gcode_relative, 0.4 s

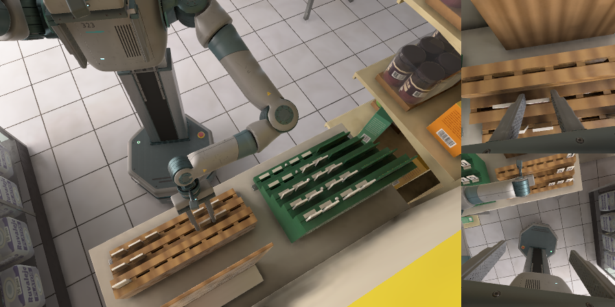R 359 53 643, 0 0 -100, 0 -100 0, 128. L 635 192 120, 41 15 -90, 35 -94 0, 51. Base. Camera 867 236 1150, -42 7 -90, 14 99 1

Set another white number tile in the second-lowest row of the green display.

T2 G91 G1 X0.2 Y0.2 Z-1.8
